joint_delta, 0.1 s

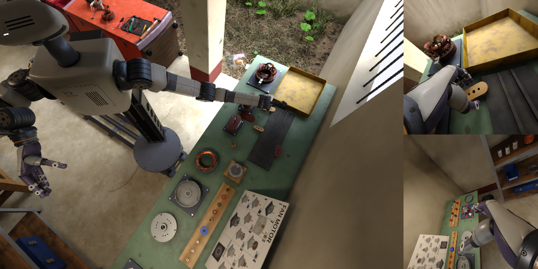R joints 94 41 -70 144 -128 98 -7, 454 -53 496, 53 73 -43, 66 -67 -33, 96, tips 15 -12 123, 21 106 124, 4 106 125, -13 107 122, -28 104 102. L joints -13 45 71 38 -9 -62 94, 4 885 28, 12 22 -97, 92 -39 3, 50, tips 15 -14 124, 21 -79 125, 4 -79 125, -12 -80 121, -27 -82 109. Torso joints 813. Base. Camera 590 453 1082, -39 -1 -92, 8 100 -5

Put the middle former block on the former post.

L506503495483496512506501t500500500i500500500m500500500r500500500l500499500 B500500500
